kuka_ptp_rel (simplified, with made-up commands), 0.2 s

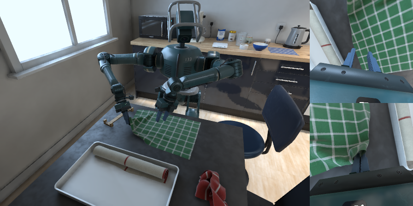R joints 99 69 -117 115 -93 36 -47, 472 -230 49, 39 44 -81, 91 -6 41, 2. L joints 108 16 -109 84 -68 63 -70, 510 -16 145, 10 -27 -96, -73 64 -25, 36. Torso joints 273. Base. Camera 1214 147 705, -81 -23 -54, -27 96 0

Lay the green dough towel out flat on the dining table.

R: PTP_REL {A1 1.79, A2 -4.40, A3 0.57, A4 -3.82, A5 2.66, A6 7.22, A7 -12.01}
R: GRIP(0.0)
L: PTP_REL {A1 0.73, A2 0.42, A3 -0.81, A4 -0.16, A5 -0.27, A6 0.61, A7 -3.23}
